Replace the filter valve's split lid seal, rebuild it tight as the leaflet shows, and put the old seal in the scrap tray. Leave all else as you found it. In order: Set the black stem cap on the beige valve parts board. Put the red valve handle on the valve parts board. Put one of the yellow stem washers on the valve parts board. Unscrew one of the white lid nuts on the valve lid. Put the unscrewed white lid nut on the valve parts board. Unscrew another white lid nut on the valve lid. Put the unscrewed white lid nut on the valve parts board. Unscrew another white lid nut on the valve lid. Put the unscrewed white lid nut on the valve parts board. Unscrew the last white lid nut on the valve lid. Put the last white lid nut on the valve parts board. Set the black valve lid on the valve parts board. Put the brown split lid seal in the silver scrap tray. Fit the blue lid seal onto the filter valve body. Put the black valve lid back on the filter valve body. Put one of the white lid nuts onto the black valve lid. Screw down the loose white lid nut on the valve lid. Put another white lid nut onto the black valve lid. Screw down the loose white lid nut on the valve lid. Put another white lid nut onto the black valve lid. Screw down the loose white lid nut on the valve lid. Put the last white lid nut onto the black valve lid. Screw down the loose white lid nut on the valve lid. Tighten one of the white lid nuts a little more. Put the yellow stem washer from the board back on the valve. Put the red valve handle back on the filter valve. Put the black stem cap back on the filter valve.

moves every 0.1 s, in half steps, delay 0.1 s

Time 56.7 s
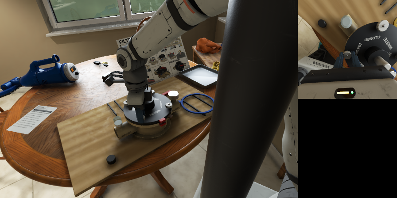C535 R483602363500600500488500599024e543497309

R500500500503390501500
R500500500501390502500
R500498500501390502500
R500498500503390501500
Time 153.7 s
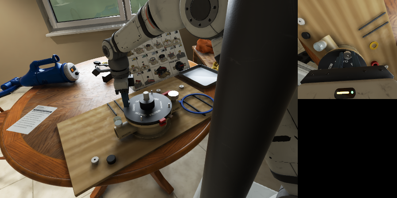C535 R466602389500600500463500593024e527511328

R503500501503394501500
R503500501503396501500
R503498501503396501500
R503498501501394502500
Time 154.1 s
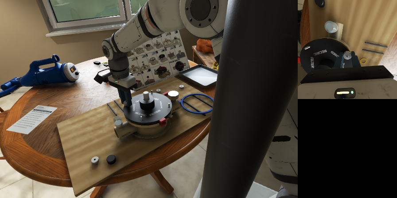C535 R466602389500600500412501548024e527510328

R503498501501394502500
R501500502501396502500
R501500502501396502500
R501498502502402504515
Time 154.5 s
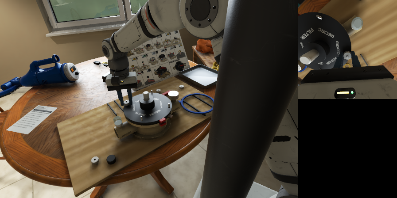C535 R466602389501600500404501472024e527511328

R501500502502438504510
R501500502501478502500
hold
hold
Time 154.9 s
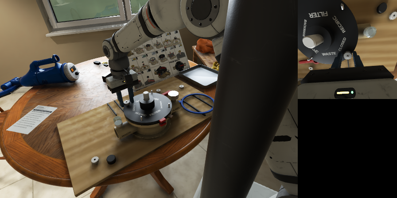C535 R467602389500600500415500447034e527510328

R500498500
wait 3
R500500500500546500500
R500500500500594500500
R500500500500610500500
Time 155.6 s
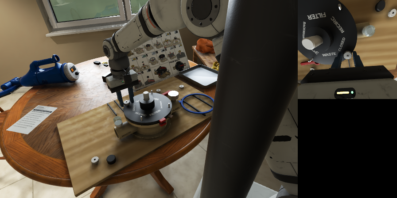C535 R467602389500600500405500468034e528510328

R500500500500610500500
R500500500497610499500
R500500500497610499500
R500500500500610500500
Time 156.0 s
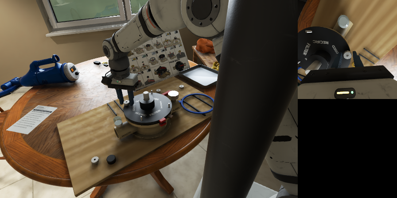C535 R467602389500600500413500549034e527510328

R500498500500610500500
R500498500500610500500
R500500500499610498500
R501500497497610499500
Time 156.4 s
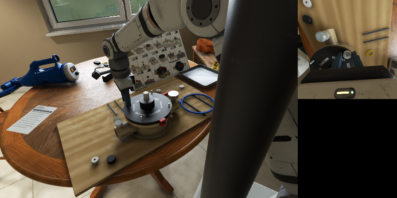C535 R467602389500600500488500599034e527510328

R500500500498610501500
R501500502500610500500
R500500500499610498500
R499500498499610498500
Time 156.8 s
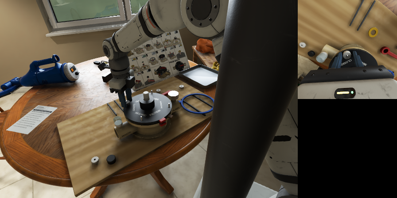C535 R467602389500600500557500582034e527510328

R500500500500612500500
R500500500500612500500
R502500499498610501500
R500500500498610501500
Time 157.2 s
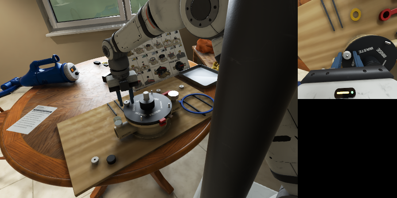C535 R467602389500600500599500512034e527510328

R500498500500610500500
R500498500500610500500
R500500500500610500500
R500500500500610500500
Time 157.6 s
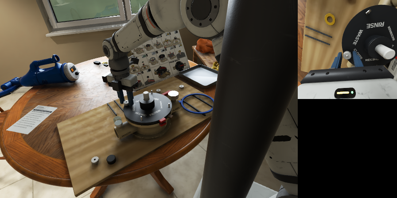C535 R467602389500600500576500435034e528510328

R500500500498610501500
R500500500498610501500
R500500500499610498500
R500500500499610498500
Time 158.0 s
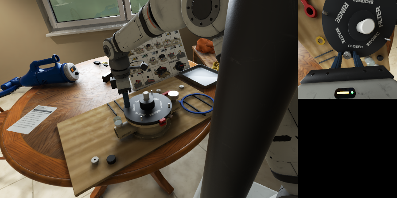C535 R467602389499600500503500400034e527510328

R500500500500602500500
R500498500500564500500
R500498500500524500500
R500500500
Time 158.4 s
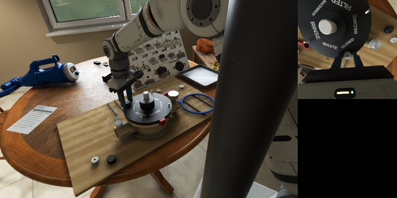C535 R466602389500600500445500416034e528510328

R500500500500500500480
R500500500
hold
hold
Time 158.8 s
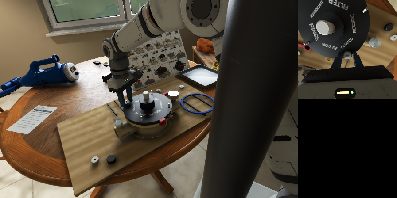C535 R466602389500600500445500416026e527510328

hold
hold
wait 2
R501500502500452500500
R501500502500406500500
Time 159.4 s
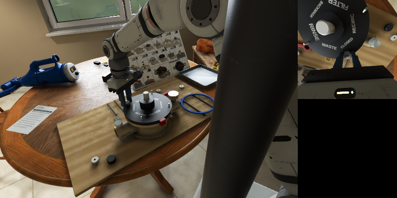C535 R466602389500600500458500409025e527510328

R503500501501390502500
R503500501501390502500
R503500501502388499500
R503500501502388499500
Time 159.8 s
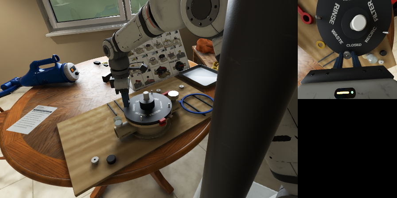C535 R466602389500600499528499404025e527510328

R503500501503388501500
R502500499503388501500
R502500499503388501500
R502500499501388502500
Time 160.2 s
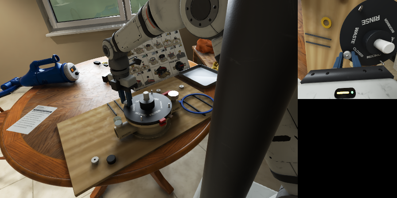C535 R466602389500600499590500456025e527510328

R502500499501388502500
R502500499501388502500
R502500499501388502500
R502500499501388502500
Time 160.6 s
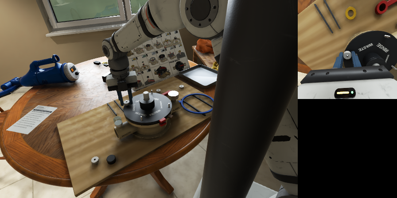C535 R466602389500600500588500547025e527510328

R503500501501388502500
R503500501500388500500
R503500501500388500500
R503500501501388502500
